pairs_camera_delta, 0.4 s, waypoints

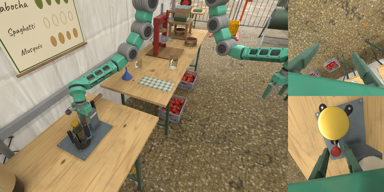R -364 160 974, -3 82 57, -89 -28 36, 41. L 758 -8 918, 2 77 64, -97 16 -17, 104. Base. Camera 903, -2 -77 -64

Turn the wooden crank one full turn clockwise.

R: position x=+19 y=-66 z=-15 rotation rx=-0.4 ry=+0.0 rz=-0.2 | L: position x=+0 y=+1 z=+1 | base forward=+0 left=+0 turn_left=+0.0
